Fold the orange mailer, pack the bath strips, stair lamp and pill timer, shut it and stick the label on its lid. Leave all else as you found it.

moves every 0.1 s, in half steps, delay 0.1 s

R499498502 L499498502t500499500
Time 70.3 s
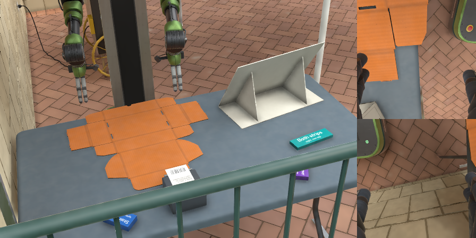C535 R379770700500600500515500401126t500425646i512574647m488574647e370681761 L483761701500600500485500599126t500575645i512426647m488426647e478674764

Lt500494500
Lt500481504
Lt500466506
Lt500466503
Lt500466499
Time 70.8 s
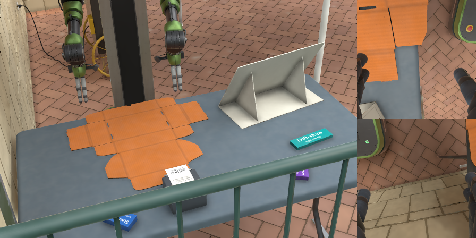C535 R379770700500600500515500401126t500425646i512574647m488574647e370681761 L483761701500600500485500599114t500556649i512426647m488426647e478673764

Lt500467495
Lt500468491
Lt500470488
Lt500472484
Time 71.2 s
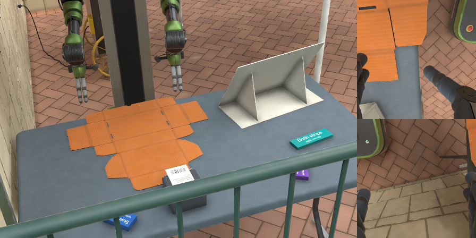C535 R379770700500600500515500401126t500425646i512574647m488574647e370681761 L483761701500600500485500599070t500513646i512426647m488426647e478673764

Lt500475481
Lt500478479
Lt500486484
hold
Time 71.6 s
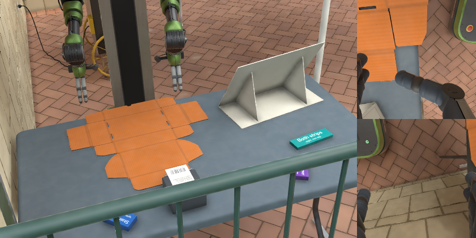C535 R379770700500600500515500401126t500425646i512574647m488574647e370681761 L483761701500600500485500599037t500480625i512426647m488426647e478673764

hold
hold
hold
L500498504
L500496504
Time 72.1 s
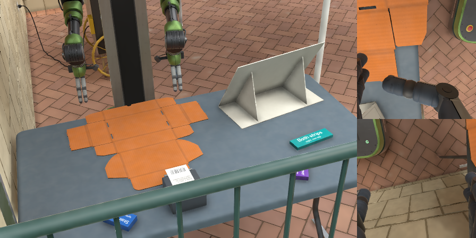C535 R379770700500600500515500401126t500425646i512574647m488574647e370681761 L483761701500600500485500599030t500473616i512426647m488426647e478673764

hold
hold
hold
Rt500504499
Rt500511502
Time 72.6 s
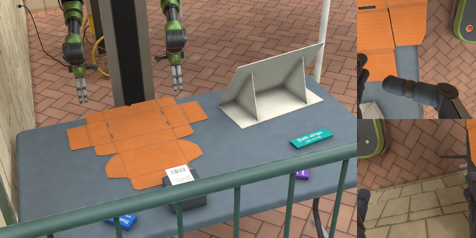C535 R379770700500600500515500401126t500425646i512574647m488574647e370681761 L483760701500600500485500599030t500473616i512426647m488426647e478674764

Rt500531506
Rt500534505
Rt500534501
Rt500533496
